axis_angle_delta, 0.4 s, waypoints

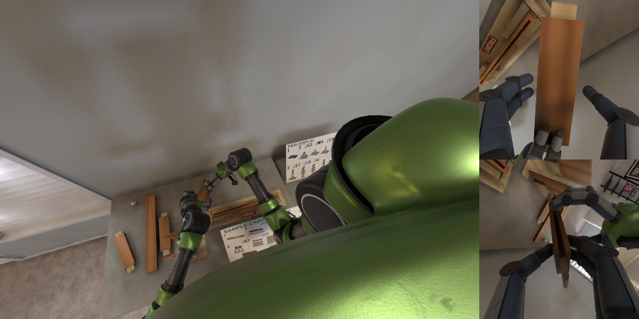R 428 -46 310, -2 85 -53, -51 45 73, 12, tips 0 -14 144, 12 16 146, -12 16 147. L 407 9 270, 40 -34 -85, 82 55 17, 74, tips 0 45 145, 12 -46 147, -12 -46 146. Base. Camera 92 -33 1047, 45 -25 -85, -48 -88 0

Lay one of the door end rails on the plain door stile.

right position: 0.0 0.0 0.0; rotation: 0.97 0.09 0.23 0.1; gripper: 0.0; thumb: 0.0 3.0 -1.8; index: 0.0 -2.5 -1.3; middle: 0.0 -2.8 -1.3
left position: -0.4 0.5 0.6; gripper: 7.8; thumb: 0.0 0.3 0.1; index: 0.0 -0.1 0.0; middle: 0.0 0.0 0.1
base: 0.0 0.0 0.0
